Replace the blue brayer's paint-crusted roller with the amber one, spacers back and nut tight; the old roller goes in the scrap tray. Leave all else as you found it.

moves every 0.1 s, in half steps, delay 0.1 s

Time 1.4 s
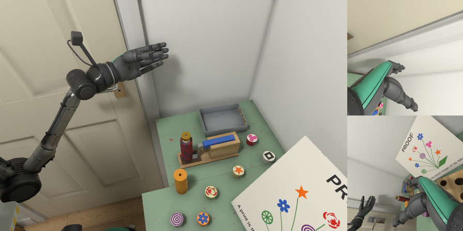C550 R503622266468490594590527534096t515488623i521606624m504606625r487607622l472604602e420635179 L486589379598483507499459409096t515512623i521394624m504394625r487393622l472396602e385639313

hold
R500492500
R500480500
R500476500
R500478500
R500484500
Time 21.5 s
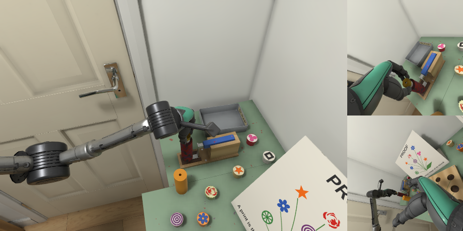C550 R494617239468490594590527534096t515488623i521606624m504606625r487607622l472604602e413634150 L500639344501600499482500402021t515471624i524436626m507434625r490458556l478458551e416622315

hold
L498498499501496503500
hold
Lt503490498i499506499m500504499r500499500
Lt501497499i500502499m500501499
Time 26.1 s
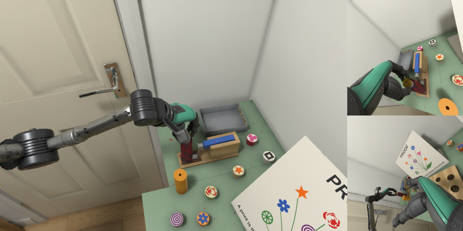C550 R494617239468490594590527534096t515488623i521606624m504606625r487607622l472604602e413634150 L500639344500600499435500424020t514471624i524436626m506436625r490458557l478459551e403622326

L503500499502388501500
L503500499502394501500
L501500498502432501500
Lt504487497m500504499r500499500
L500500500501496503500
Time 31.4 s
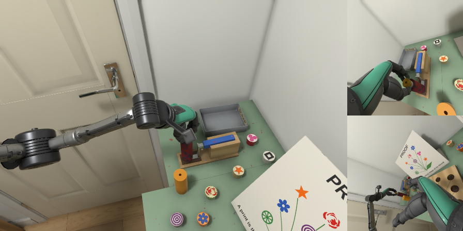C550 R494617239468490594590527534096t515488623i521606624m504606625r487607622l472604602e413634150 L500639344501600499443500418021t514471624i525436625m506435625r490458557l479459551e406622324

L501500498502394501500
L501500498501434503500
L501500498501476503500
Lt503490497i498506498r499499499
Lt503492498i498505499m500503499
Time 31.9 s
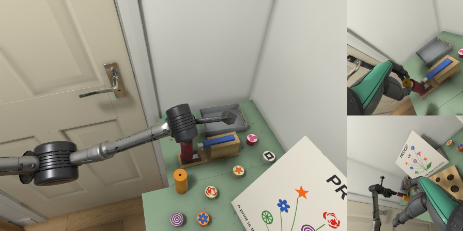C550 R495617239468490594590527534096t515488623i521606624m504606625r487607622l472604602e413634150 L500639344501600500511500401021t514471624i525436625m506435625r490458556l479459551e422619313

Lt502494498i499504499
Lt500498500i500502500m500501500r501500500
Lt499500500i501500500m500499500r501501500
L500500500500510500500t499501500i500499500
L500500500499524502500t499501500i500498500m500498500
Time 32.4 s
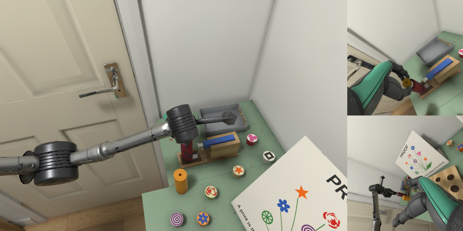C550 R494617239468490594590527534096t515488623i521606624m504606625r487607622l472604602e413634150 L500639344500600500510500401023t515472624i525434626m506434625r491458556l478458551e422619313

L499500502499558502500t500502500i500498500m500497500e451512536
L498500499500592500500t500505500i500495500m500495500r500500502l500501501
L498500499500610500500m500495500r500501504l500501504
L498498499499612502500m500498500l500501503
L499498502499612502500r499501506l501501506
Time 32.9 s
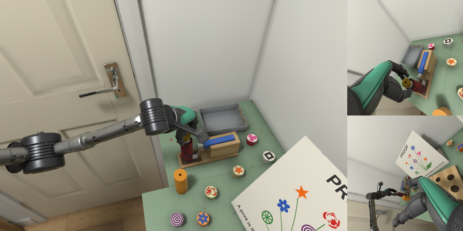C550 R494617239468490594590527534096t515488623i521606624m504606625r487607622l472604602e413634150 L500639344499600500442500418034t514477624i524429626m506428625r491459559l478460554e408621323

L499498502498614499500
L500498500498614499500i499500499r500500504l500501504
L499498502498612499500r500500502
L499498504496612501500r500500502
L501496504496612501500
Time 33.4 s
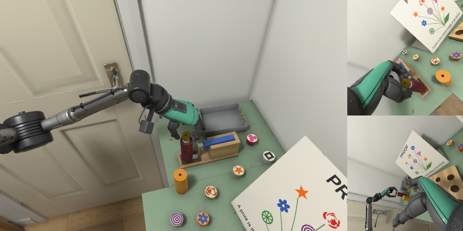C550 R494617239468490594590527534096t515488623i521606624m504606625r487607622l472604602e413634150 L500639344499600501400499509034t514478624i524429625m506429625r490460565l478461559e397615335

L502496505496612499500
L501496503498612499500
L502498501497612501500
L501496503497604501500
L500494500498564499500
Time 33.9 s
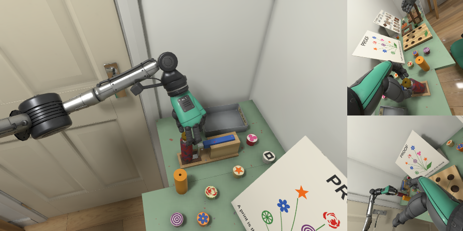C550 R494617239468490594590527534096t515488623i521606624m504606625r487607622l472604602e413634150 L500639344500600500457499590034t514478624i523429625m506429625r490460566l478461560e415602337

L498496499500524500500
hold
hold
Lt501497500i500501500m500502500
L503498499500498500500t501495500i500503500m500504500
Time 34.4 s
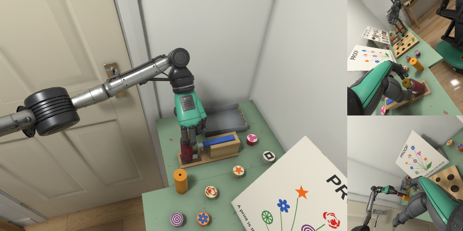C550 R494617239468490594590527534096t515488623i521606624m504606625r487607622l472604602e413634150 L500639344500600500475500597034t514478624i523429625m506429625r490460566l478461560e423596335

Lm500504500
L500500500t500496500i500503500m500504500
Lt500496500i500503500m500504500
L500500500500498500500i500503500m500504500
L500500500500490500500t500501500i500503500m500499500
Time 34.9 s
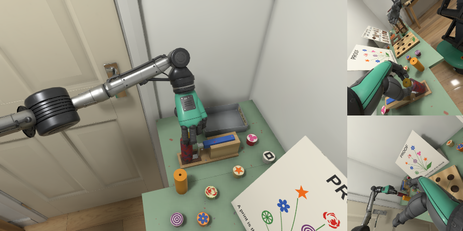C550 R494617239468490594590527534096t515488623i521606624m504606625r487607622l472604602e413634150 L501639344500600500474500597024t515472625i523433625m506434625r490460566l478461560e423596335

L498500499500476500500t500499500i500499501m500501500
L498502499500442500500t500494499i500501500m500503499r500500499
L498502499501408498500t501488497i500503499m500505498r500500497l501500497
L498500499501392498500t501487496i499505498m500505498e402560512
L499498497501388498500t502488496m500506498r500500497
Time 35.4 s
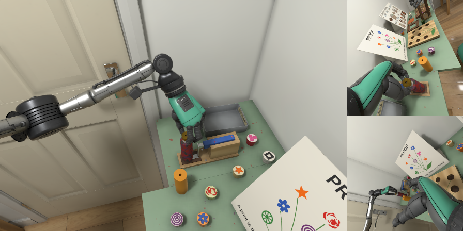C550 R495617239468490594590527534096t515488623i521606624m504606625r487607622l472604602e413634150 L500639345500600501430499571021t514470624i524434625m506435625r490460564l479461558e411604338

L499498496501388498500i499505499r500500497l501499497
L501498496501388498500t503489497e451534489
L501498498501388496500r500500497l500499498
L501498498501388496500r500500497l500500498
L503498499501388498500
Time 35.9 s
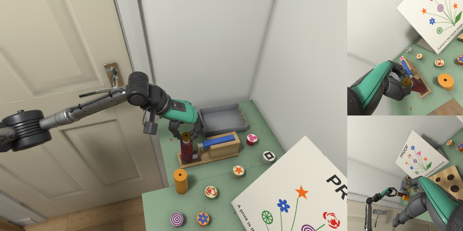C550 R494617239468490594590527534096t515488623i521606624m504606625r487607622l472604602e413634150 L500639344500600500403500476021t515470624i524434625m507435625r490460560l479460554e396615336

L503498499503386499500m499506498r500499498l500499498
L503498499503386499500
L503498499502386501500
L503498499502386501500r500499499l500499499
L503498499502394501500
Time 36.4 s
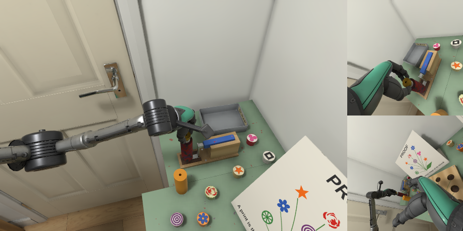C550 R494617239468490594590527534096t515488623i521606624m504606625r487607622l472604602e413634150 L500639344501600499472499404021t515470624i524434625m506435625r490459557l479459552e410620323

L501496498502434501500
Lr499499499
L500498500501496503500
hold
hold
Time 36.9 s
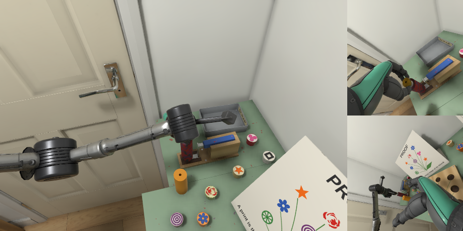C550 R494617239468490594590527534096t515488623i521606624m504606625r487607622l472604602e413634150 L500639344500600500511500401021t515470624i524434625m506435625r490458556l478458551e422618315

Lt501493499i499504499m500504499
hold
hold
L502498501i500503499
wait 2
Lt502491498i499504499m500505498
Lt502490497
Lt501495499i500502500m500503499
Lt500501500i501500500m500500501
L500498500500506500500i500499500m500499500
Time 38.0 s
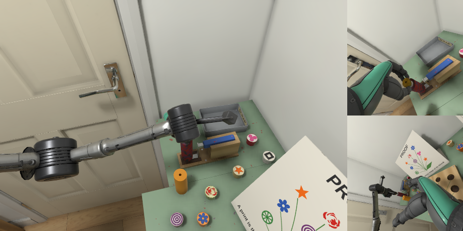C550 R494617239468490594590527534096t515488623i521606624m504606625r487607622l472604602e413634150 L500639344500600500511500401022t515471624i524434625m506435626r490458556l478458551e422617315

L500498500500514500500t500502500i500498500m500498500
L500500500500540500500t500502500i500497500m500498499
L500500500500578500500t500503500i500497500m500497500
L498500499499602502500t500505500i500497500m500496500r500500503l500502502e418512558
L496498499499610502500r500501504l501502503
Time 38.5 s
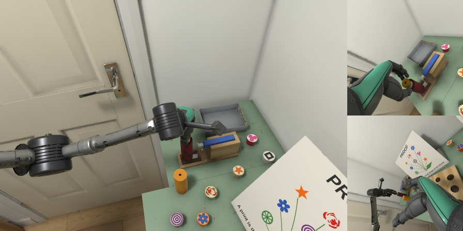C550 R495617239468490594590527534096t515488623i521606624m504606625r487607622l472604602e413634150 L501639344500600500470500405029t514474624i524430625m506431626r490458556l478458551e415620320

L497498501497612501500r501503504l501502506
L500500500498614499500t501501500r500501505
L500500500498614499500r500501505
L499498502497612501500r500499503l500500502
L499498504497612501500r500500502l500500502
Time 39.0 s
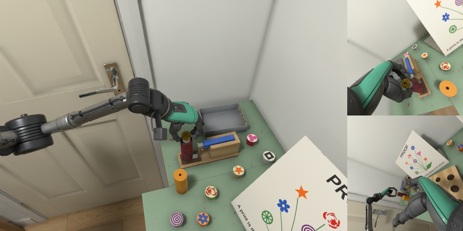C550 R494617239468490594590527534096t515488623i521606624m504606625r487607622l472604602e413634150 L500639344499600501402499478034t515478624i524429625m506428626r490460564l479461558e397617334

L501498504498612499500r500500502
L501498504496612499500
L501498503496612501500
L502498501497612501500
L502496501497612501500
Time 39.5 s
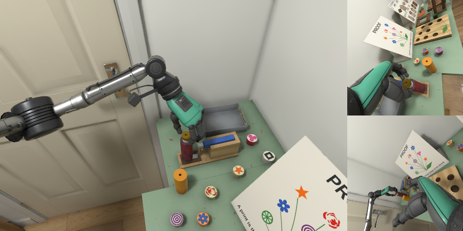C550 R494617239468490594590527534096t515488623i521606624m504606625r487607622l472604602e413634150 L500639344500600501432499573034t515478624i524429625m506428626r490460566l479461559e407606339

L500494500497586501500
L498494499500542500500
hold
hold
hold
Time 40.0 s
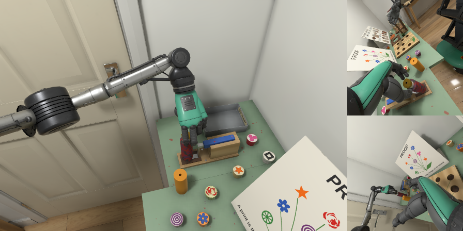C550 R494617239468490594590527534096t515488623i521606624m504606625r487607622l472604602e413634150 L501638344500600500475500597034t515478624i524429625m506428626r490460566l479461559e423596335

hold
hold
L502502501
hold
L500500500
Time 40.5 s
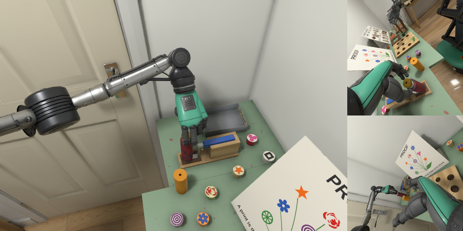C550 R494617239468490594590527534096t515488623i521606624m504606625r487607622l472604602e413634150 L501639344500600500475500597034t515478624i524429625m506428626r490460566l479461559e423596335

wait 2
Lt500495500i500505500m501506500
hold
Lt500495500i500505500m500506499
Lt500495500i500505500m500504499
Lt500496499i499502499r500500499
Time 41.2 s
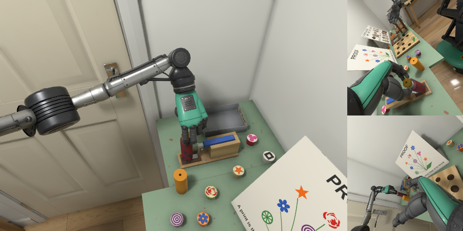C550 R494617239468490594590527534096t515488623i521606624m504606625r487607622l472604602e413634150 L501639344500600501475500597024t515473625i524434626m506435625r490460566l479461559e423596335

L500500500500498500500t501492498i499503499m500504499r500500497l500500498
L498500499500490500500t501487496i499505498m500506498l501500497
L498498499500476500500t501488497r500500497
L501500498500442500500t501488497i499507499m499507498r500500497l501499497
L501500498501408498500r500500497
L498500499501392498500r500500497l500500498
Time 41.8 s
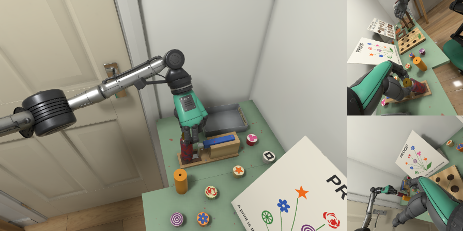C550 R495617239468490594590527534096t515488623i521606624m504606625r487607622l472604602e413634150 L501639344499600501454499589021t515471624i524435625m507436625r490460562l479460556e417600337

L499500497499388497500t502488497i499506498r500500497l500500498e411546507
L499502496499388497500
L499502496501388498500r500499498l500499498
L499500497501388498500
L501500498501388498500e507534468
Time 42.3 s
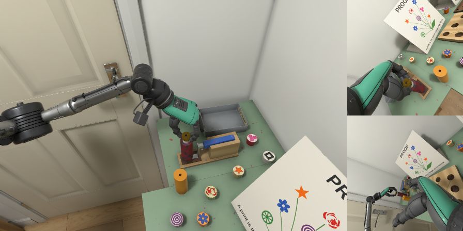C550 R494617239468490594590527534096t515488623i521606624m504606625r487607622l472604602e413634150 L500639344499600500400499507021t514471624i524435625m506436625r490460558l479460553e396611339

L501502498503388499500r499499499l500499499
L503500499503386499500
L503500499502386501500
L503500499502388501500r500499499
L503500499502388501500
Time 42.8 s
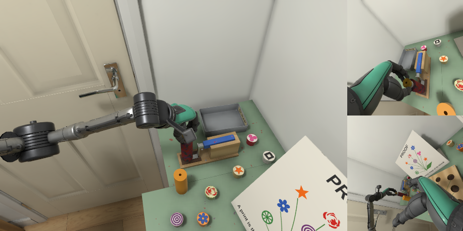C550 R494617239468490594590527534096t515488623i521606624m504606625r487607622l472604602e413634150 L500639344501600499444500417021t514472624i524435625m506437625r490458557l478458551e405619328

L503500499502394501500
L501498496501434503500
L501500496501476503500
hold
hold
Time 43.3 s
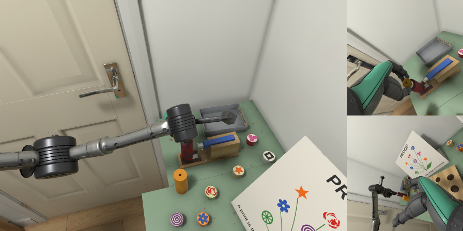C550 R495617239468490594590527534096t515488623i521606624m504606625r487607622l472604602e413634150 L500639344501600500511500401021t514471624i524435625m506436625r490458556l478458551e421617317

L502500501t503491498i499504499m500505498
L502500501500502500500t501497499i500501499m500502499
L503500499500510500500t500501500i500499500m500499500
L502500501499524502500t500501500i500499500m500499500
L500500500499558502500t500501500i500498500m500498500e453508537
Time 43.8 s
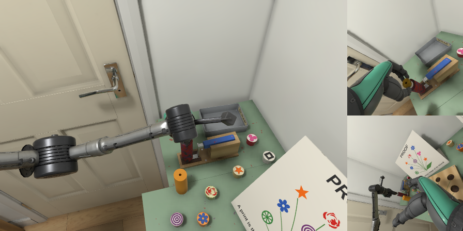C550 R494617239468490594590527534096t515488623i521606624m504606625r487607622l472604602e413634150 L501639344500600500506500400024t514473624i524434625m505435626r490458556l478458551e421617317

L500500500500592500500t500502500i500497500m500498500
L498500499500610500500t500505500i500495500m500494500r500501501l500501501
L498500499499614502500t501504500r500503503l500500503
L498498499499612502500m501496500r500501506l500501504
L500498500498612499500r500501505
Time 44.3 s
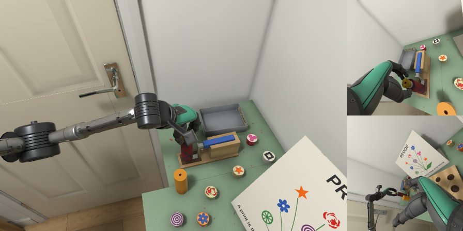C550 R494617239468490594590527534096t515488623i521606624m504606625r487607622l472604602e413634150 L500639344499600500427499432034t514478624i524429625m506429626r490460558l478459553e404618329

L499498502498612499500l501502504
L499498504498612499500r500500502
L499498504497612501500r500500502l501501503
L501498504497612501500r500500502
L501498503497612501500r500500502l500500502
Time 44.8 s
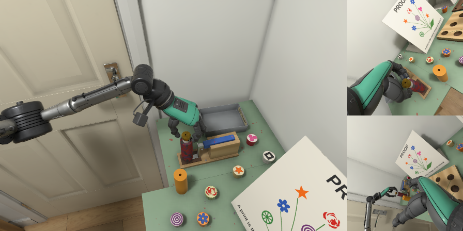C550 R494617239468490594590527534096t515488623i521606624m504606625r487607622l472604602e413634150 L500639344499600501404498529035t515478624i524429625m506428626r490460564l479461558e397610340

L501498503496612501500l500500501
L502496501496612501500
L502496501498604499500
L500496500500566500500
L498496499499526502500
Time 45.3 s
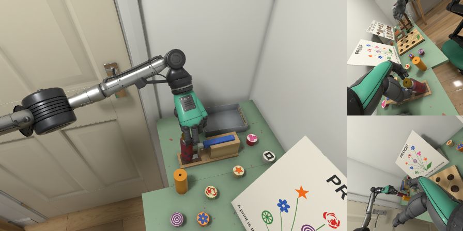C550 R495617239468490594590527534096t515488623i521606624m504606625r487607622l472604602e413634150 L501639344501600500470500595035t515478624i524429625m506428626r490460566l479461559e420597337

hold
hold
hold
hold
L500500500500498500500t500495500i500504500m500506499
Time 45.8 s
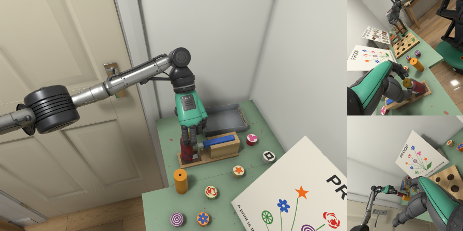C550 R494617239468490594590527534096t515488623i521606624m504606625r487607622l472604602e413634150 L501638344500600500475500597035t515478624i524429625m506428626r490460566l479461559e424595335

hold
Lt500495500m500505500
Lt500496500i500504500m500504500
Lt500496500m500500501
L500500500500498500500t500501500i500504500m500499500
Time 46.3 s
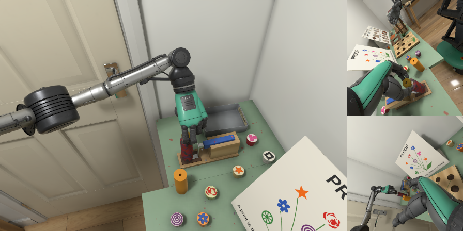C550 R494617239468490594590527534096t515488623i521606624m504606625r487607622l472604602e413634150 L501638344500600500474500597024t515473624i524434625m506434626r490460566l479461559e423595335

L500500500500490500500t500496499i500500499m500503499
L500500500500476500500t501494498i500501499r500499498l500500498
L500500500503442499500t501495499i500499500r500500497
L498502499503408499500i499501500r500500497l501500497
L497500497501392498500t501496499i499503499r500500497
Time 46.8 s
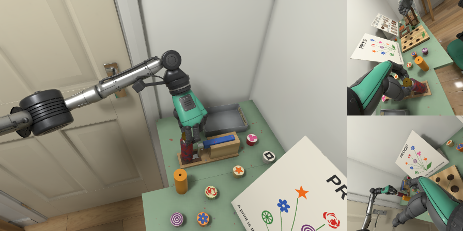C550 R495617239468490594590527534096t515488623i521606624m504606625r487607622l472604602e413634150 L501639345499600501446499584023t515471624i524433625m507435625r490460563l478461558e417600338

L499500497499388497500t501495499i499504499l501499498
L499500497499388497500t502494499m500503499r500499498l500499498e427534502
L499500496501388498500t502493499r500499497l500500498
L501500496501388498500t502493498i500504499m500504498l500500498
L501500498501388496500r500499497l500499498
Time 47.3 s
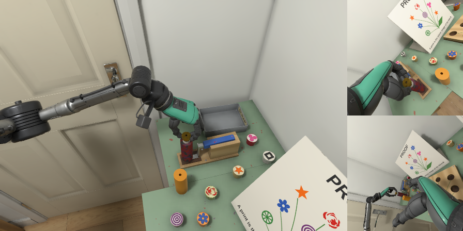C550 R494617239468490594590527534096t515488623i521606624m504606625r487607622l472604602e413634150 L500639344499600500400499497022t514471624i523434625m507435625r490459559l479460554e396610340

L503500499503386497500m499504499l500499498
L503500499503386499500l500499498
L503498499502386501500t503492499r499499498
L503500499502386501500
L503500499502388501500
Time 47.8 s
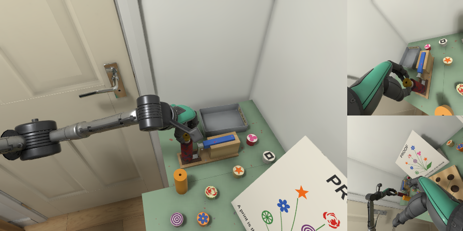C550 R494617239468490594590527534096t515488623i521606624m504606625r487607622l472604602e413634150 L500639344500600499453499412022t514472624i524435625m506436625r490458556l478459551e405617330

L503498499502396501500
L503496499502434501500
L503494499502474501500
hold
hold
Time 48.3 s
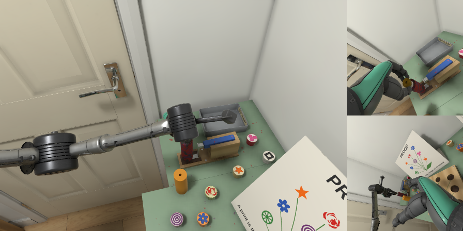C550 R494617239468490594590527534096t515488623i521606624m504606625r487607622l472604602e413634150 L500639344501600500512500401021t515471624i524434625m506436625r490458556l478459551e421616318

hold
hold
L503496499
L500494500
L500490500
L500486500t500492498m501503499r500499500l500499500
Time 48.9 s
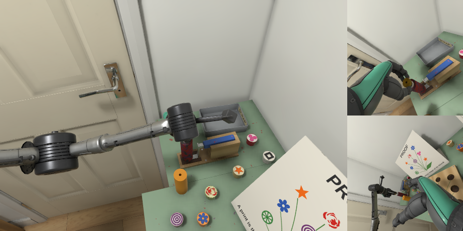C550 R494617239468490594590527534096t515488623i521606624m504606625r487607622l472604602e413634150 L500638344500600500512500401021t516471624i524434625m506436625r490458556l478459551e421616318

L502484501t500495499i499503500m501501500e508500490
L501482504r500500501l501500501e512506477
L501486526m500502499r500501502e510500489
L504492554l501501501
L506512579
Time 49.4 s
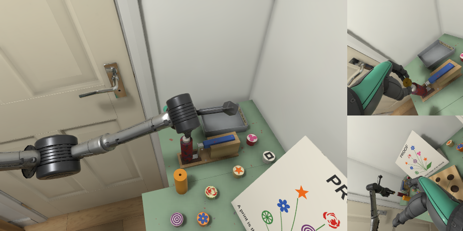C550 R495617238468490594590527534096t515488623i521606624m504606625r487607622l472604602e413634150 L501634348500600500511500401022t515471624i524434625m506436625r490458557l479459552e423616316

L509532590
L508544592t500493498
L507550587i499504499m500503499r500499499
L507562577t500492498l500500499
L506576561r500499498l500499499
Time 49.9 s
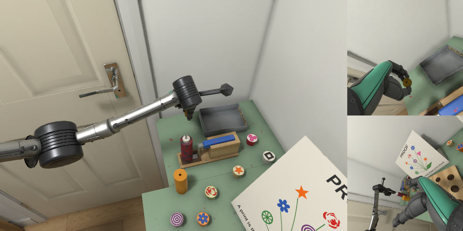C550 R494617239468490594590527534096t515488623i521606624m504606625r487607622l472604602e413634150 L503644371500600500512500401021t515471624i524434625m506435625r490458557l479459552e424611321

L504586537t500493498
L502590518
L501580504
L500562500
L500542500
